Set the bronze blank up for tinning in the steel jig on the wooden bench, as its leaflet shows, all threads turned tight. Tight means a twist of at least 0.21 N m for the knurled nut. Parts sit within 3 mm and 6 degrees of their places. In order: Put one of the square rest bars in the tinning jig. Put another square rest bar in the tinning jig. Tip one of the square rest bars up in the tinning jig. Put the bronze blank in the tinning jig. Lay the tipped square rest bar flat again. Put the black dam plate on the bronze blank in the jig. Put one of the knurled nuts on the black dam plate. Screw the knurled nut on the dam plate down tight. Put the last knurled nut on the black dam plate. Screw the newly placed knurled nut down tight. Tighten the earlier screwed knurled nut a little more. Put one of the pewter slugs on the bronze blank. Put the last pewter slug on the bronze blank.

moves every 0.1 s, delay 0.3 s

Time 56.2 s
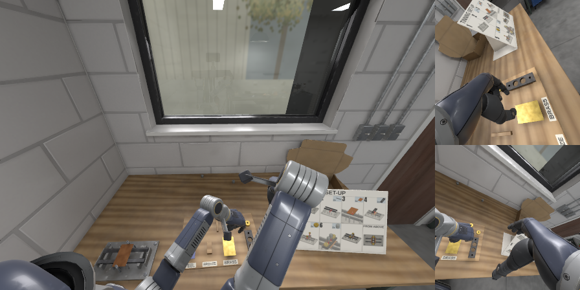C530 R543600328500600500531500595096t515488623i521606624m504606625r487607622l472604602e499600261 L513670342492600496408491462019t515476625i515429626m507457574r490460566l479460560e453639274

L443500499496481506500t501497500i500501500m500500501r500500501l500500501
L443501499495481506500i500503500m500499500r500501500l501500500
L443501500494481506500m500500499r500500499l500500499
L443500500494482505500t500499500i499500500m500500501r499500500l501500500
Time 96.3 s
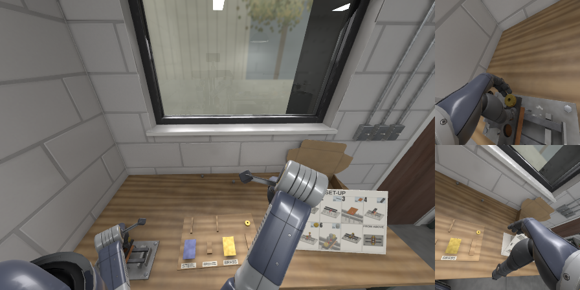C530 R543600328500600500531500595096t515488623i521606624m504606625r487607622l472604602e499600261 L394681340500600500575500434034t515478625i523429626m506428626r490460566l479461559e453641255

L501499500500451501500e478496533
L500499500500448500500
L499499499500446500500
L501499499499445500500
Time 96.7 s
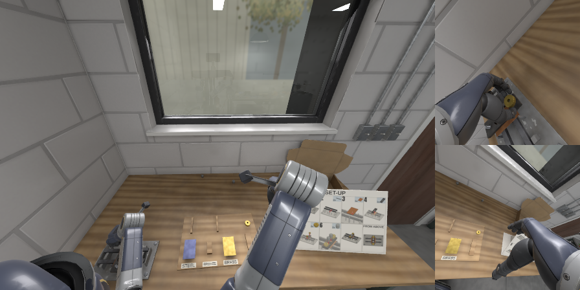C530 R543600328500600500531500595096t515488623i521606624m504606625r487607622l472604602e499600261 L394681340499600500600501497034t515478625i523429626m506428626r490460566l479461559e447640264

L501499499499445499500
L501498499500445499500
L501498499500445499500
L501498499500446499500
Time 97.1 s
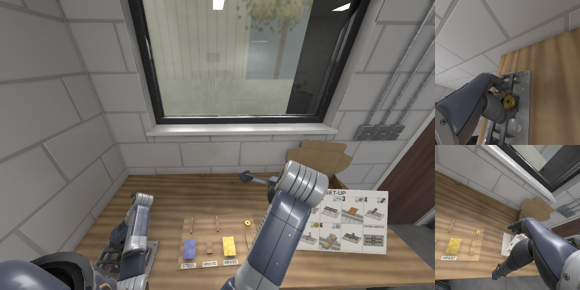C530 R543600328500600500531500595096t515488623i521606624m504606625r487607622l472604602e499600261 L393681340498600499570502572034t515478625i523429626m506428626r490460566l479461559e440633286

L501498499500448500500
L501498499500457500500
L501498498500469500500
L501499498500484500500
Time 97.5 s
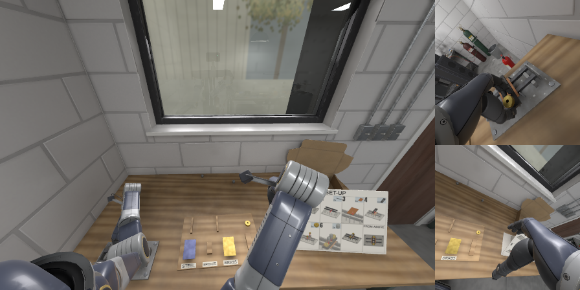C530 R543600328500600500531500595096t515488623i521606624m504606625r487607622l472604602e499600261 L393681340500600498494502600034t515478625i523429626m506428626r490460566l479461559e433619304

hold
hold
hold
L501499498501501500500t500494500i500507500m500506500
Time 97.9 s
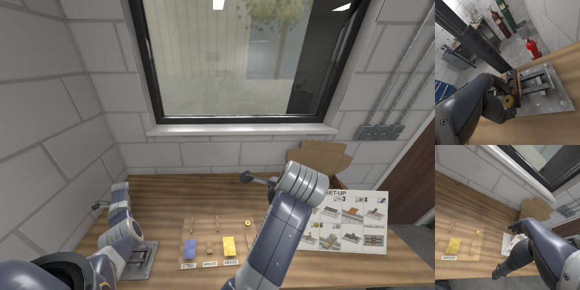C530 R543600328500600500531500595096t515488623i521606624m504606625r487607622l472604602e499600261 L394681340500600498466502594034t515478625i523429626m506428626r490460566l479461559e429614307

L501498498501502500500
L501498498501503500500i500508500m500506500
L501498498501505500500t500495499i500503499
L501499499501514500500i500505499m500503499
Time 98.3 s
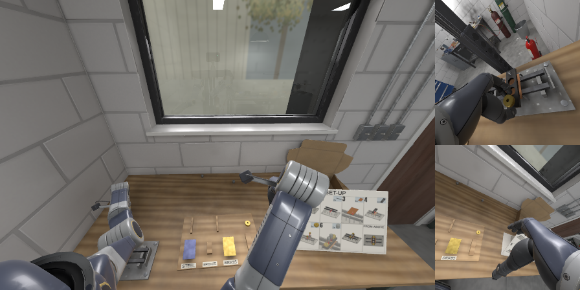C530 R543600328500600500531500595096t515488623i521606624m504606625r487607622l472604602e499600261 L394681340500600498467502594026t515474625i523433626m506432626r490460566l479461559e430615307

L501499499500524501500t500491498i500506498m500504498r500500498l500499498
L501499499500538501500t500488497i499508498m500506497r500500497l501500497
L500499499500549501500t500490497i499506498m500505498
L501498498500553501500t500492498i499505499m500504499r500500497l501499497e513530462
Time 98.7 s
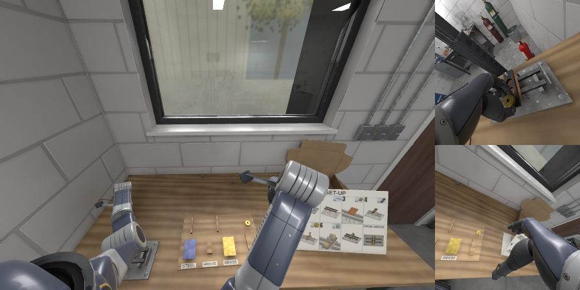C530 R543600328500600500531500595096t515488623i521606624m504606625r487607622l472604602e499600261 L394681340500600499488501599023t515473625i524435626m506434626r490460566l479461559e433619304

L501498498500554501500r500500497l501500498
L500499498500555500500t501490498l500500498
L500499498500555500500t500489497i499505498m500504498r500500497l500500498
L501499498500554501500t500488497i499506498m500505498l500500498
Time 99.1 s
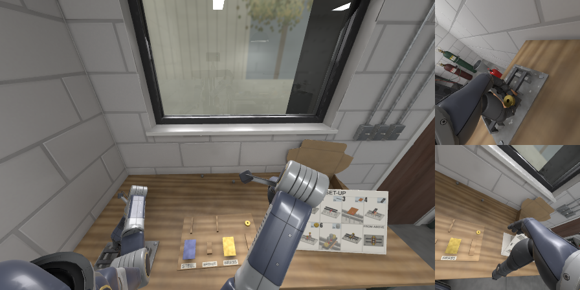C530 R543600327500600500531500595096t515488623i521606624m504606625r487607622l472604602e499600261 L394681340499600500562501578023t515473624i524436626m506434626r490460562l479460555e440632288

L501499498500553501500m500504498r500499497l500499498
L500498498500552501500l500499498
L500498498500550501500r500499498
L500499498501546501500
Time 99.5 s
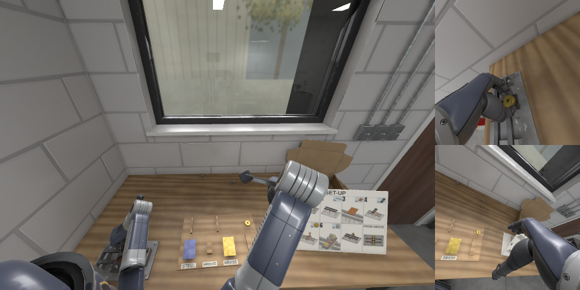C530 R543600328500600500531500595096t515488623i521606624m504606625r487607622l472604602e499600261 L394681340499600500600501507022t516473624i524436626m506435625r490460559l479460553e446640266

L499499497501542500500
L499498497500540500500m500505498r500499499l500499499
L499499498501540501500
L498499498501540500500
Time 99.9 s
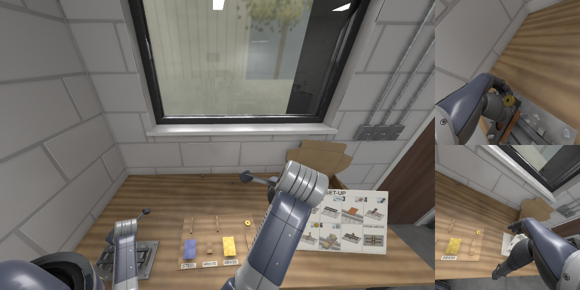C530 R543600328500600500531500595096t515488623i521606624m504606625r487607622l472604602e499600261 L395681340499600500579501439022t516472624i524435626m506434625r490459557l478459552e453641255

L498498498501541500500r499498499
L498498498501544500500
L498499498500547500500
L498499499500550500500e458492523
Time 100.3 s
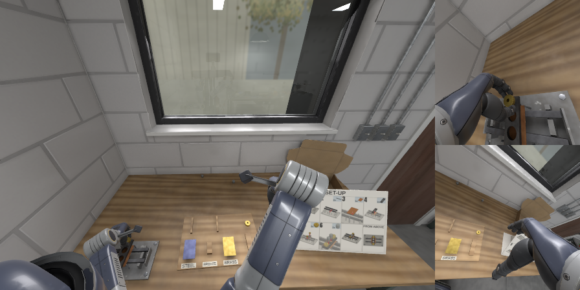C530 R543600328500600500531500595096t515488623i521606624m504606625r487607622l472604602e499600261 L394681340499600501529501404022t516472624i524435626m506434625r490458556l478458551e452641257

L498498499500553499500
L498498499500554499500
L499498499500555499500
L499498499500555500500
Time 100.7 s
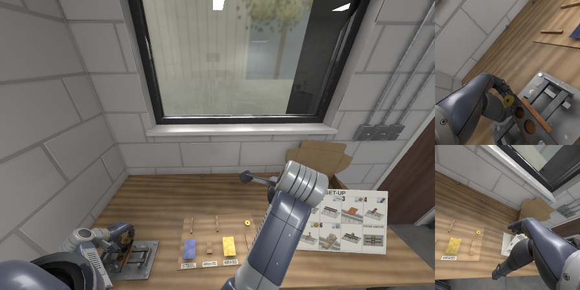C530 R543600328500600500531500595096t515488623i521606624m504606625r487607622l472604602e499600261 L394681340499600501455501411022t516472624i524436626m506434625r490457556l478458551e436638267

L499498500499554500500
L499498500499554500500
L500498499500552500500
L500498499499543500500t498489497m501505499
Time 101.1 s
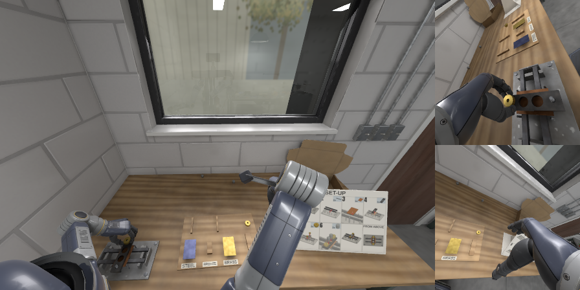C530 R543600328500600500531500595096t515488623i521606624m504606625r487607622l472604602e499600261 L394681340500600501403500474022t516472624i524435626m506434625r490457556l478458551e417627280

L500498499499531499500
L500498499500516499500
L500498499500505500500
hold
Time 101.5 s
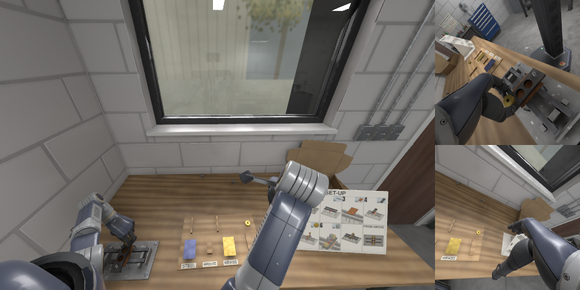C530 R543600328500600500531500595096t515488623i521606624m504606625r487607622l472604602e499600261 L394681340501600500408501538022t516472624i524435626m506434625r490457556l478458551e411615292

hold
L500498499500498500500t500493498i499505498m500504498
L500498499500495500500t500498500i500501500m500501500
L501498499500486500500t500501500i500499500m500499500
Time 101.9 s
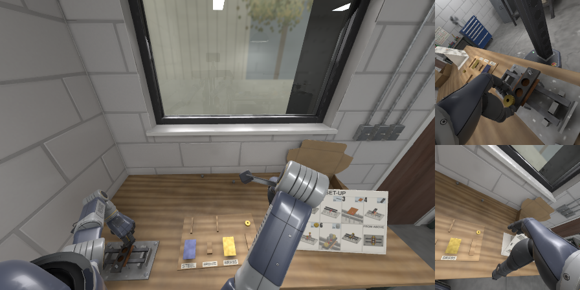C530 R543600328500600500531500595096t515488623i521606624m504606625r487607622l472604602e499600261 L394681340501600500409501542022t515472624i524435626m507434626r490457556l478458551e411614294

L501498499500476500500t500503500i500498500m500498500
L501498499500462500500t500504500i499497500m500497500
L501499498500451500500t500504500i499496500m500496500
L501499497500446500500i499495499r500501502l500501501e524533463
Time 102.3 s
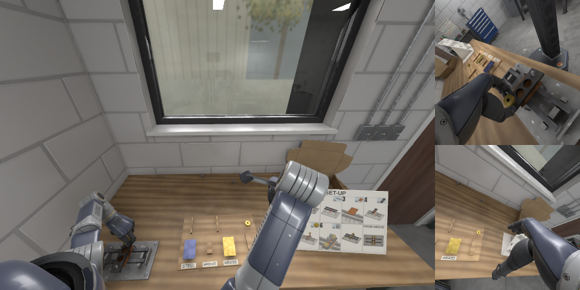C530 R543600328500600500531500595096t515488623i521606624m504606625r487607622l472604602e499600261 L394681340501600500403501522026t514474624i525433626m507432626r490457556l478458551e412617290

L501499498500445500500i500497499m500499499r500502506l501502506
L501499499501445500500t501501500r500502504l500502504
L501499498501446500500r500502506l501502504
L502499498500446500500i500501500r500501505l501501504
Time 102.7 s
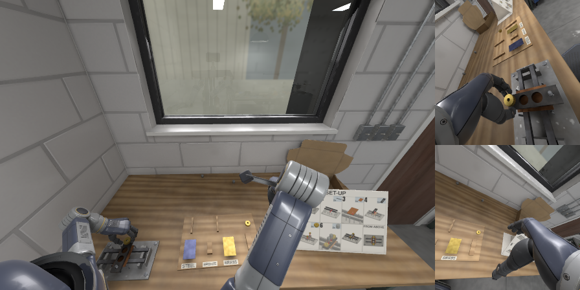C530 R544600328500600500531500595096t515488623i521606624m504606625r487607622l472604602e500600261 L394681340501600500416501446034t514477624i524428625m507428626r490458558l478459552e422631275

L502499499500446500500r500501505l501500504
L501499499500449500500r500500502
L501499500500452500500r500500501
L501500500500455501500
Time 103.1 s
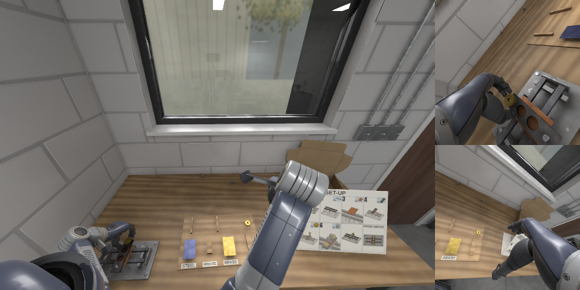C530 R543600328500600500531500595096t515488623i521606624m504606625r487607622l472604602e499600261 L394681340500600501474501403034t515478624i524428625m507429625r490460564l479462557e438638266

L502500500500458501500
L502500501500460501500
L502500501500460500500
L501499501500460500500
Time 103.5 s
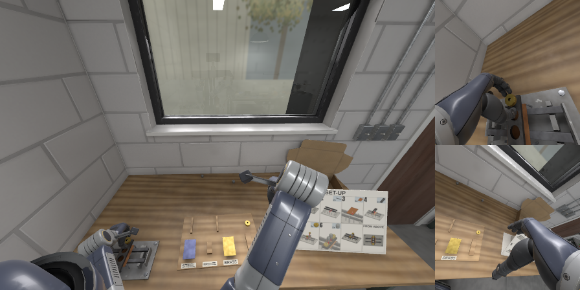C530 R543600328500600500531500595096t515488623i521606624m504606625r487607622l472604602e499600261 L394681339500600501552501414034t515478624i524429625m507429625r490460566l479461559e453641256

L501499500500458501500
L501500500500454501500
L501499500500451500500e477496534
L500499500500448500500
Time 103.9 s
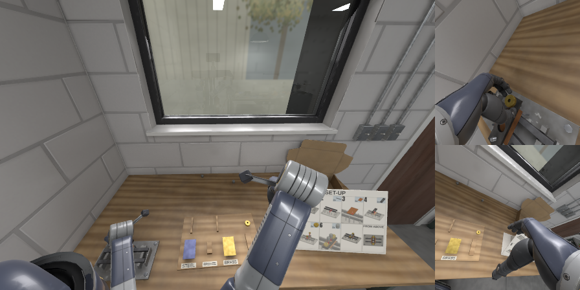C530 R543600328500600500531500595096t515488623i521606624m504606625r487607622l472604602e499600261 L394681340499600501592501461034t515478624i524429625m507429625r490460566l479461559e452641258

L499499499499446500500
L501499500499445499500
L501499500500445499500
L501498499500445499500
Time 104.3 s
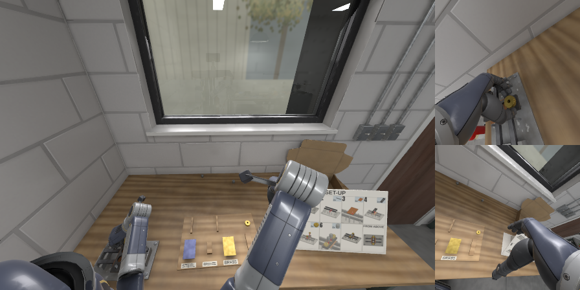C530 R543600328500600500531500595096t515488623i521606624m504606625r487607622l472604602e499600261 L393681340498600500593502537034t515478624i524429625m507429625r490460566l479461559e443638274

L502498498500445499500
L502498499500445499500
L501498499500448499500
L501498499500457499500
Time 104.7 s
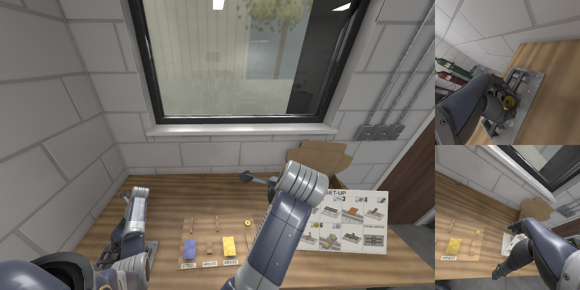C530 R543600328500600500531500595096t515488623i521606624m504606625r487607622l472604602e499600261 L393681340498600499534501594034t515478624i524429625m507429625r490460566l479461559e438627296

L501498498500469499500
L501498498501484500500
hold
L501499498500500500500
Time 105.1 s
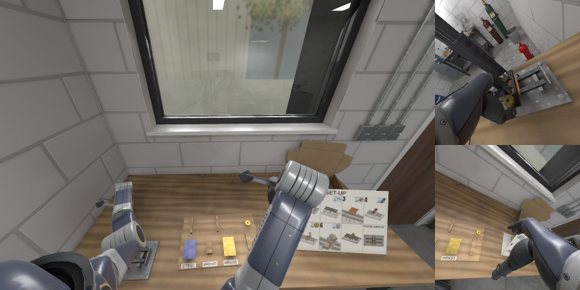C530 R543600327500600500531500595096t515488623i521606624m504606625r487607622l472604602e499600261 L394681340500600498473502596034t515478624i524429625m507429625r490460566l479461559e432617306

hold
hold
hold
Lt500499500m500501500
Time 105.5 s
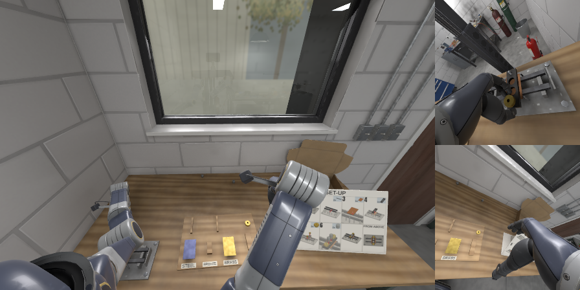C530 R543600328500600500531500595096t515488623i521606624m504606625r487607622l472604602e499600261 L394681340500600499465501594034t515478624i524429625m507429625r490460566l479461559e429615307

L501499498500501500500t500495500i500504500m500505500
L501499498500502500500
L501499499500503501500t500496500i500504500m500505500
L501499499501505501500t500496500i500504500m500505500
L501499499501513500500t500501500i500504500m499500500
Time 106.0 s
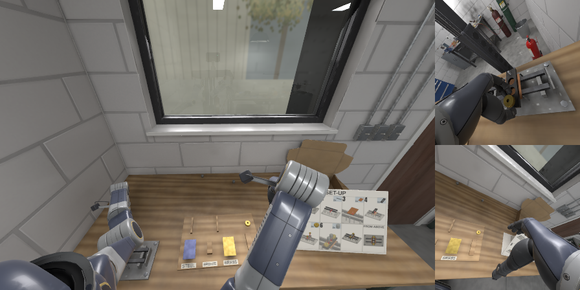C530 R543600328500600500531500595096t515488623i521606624m504606625r487607622l472604602e499600261 L394681340501600499466502594030t515475624i524431625m507431625r490460566l479461559e430615307

L500500499500524500500t499500500i500499500m500501499
L500500499500538500500t500495499i499500500m500503499
L501499499500549501500t500490498i499503499m500506498r500500497l500500498
L501499498500554501500t501489497l501500497
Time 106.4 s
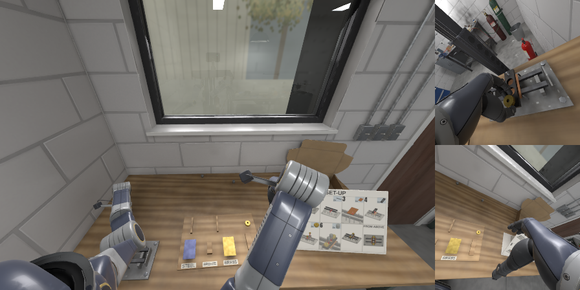C530 R543600328500600500531500595096t515488623i521606624m504606625r487607622l472604602e499600261 L394681340500600499476501597025t516474625i524434625m506433626r490460566l479461559e431617306

L501499498499555500500t499490497i500504499m500507498r500500497e510528456
L501499498499554500500m500506498r500500497l501499497
L501499497500554500500t498490497
L501499497500554501500r500500497l500500498
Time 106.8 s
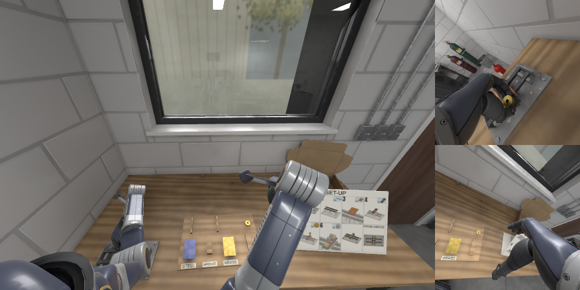C530 R543600327500600500531500595096t515488623i521606624m504606625r487607622l472604602e499600261 L393681340499600500553501585023t517472624i523435625m506434625r490460563l479461557e439632288

L500499497500554501500r500499497l500500498
L500499497500552501500
L499499496500550501500t497490498r500499497l500499498
L499499496500546500500
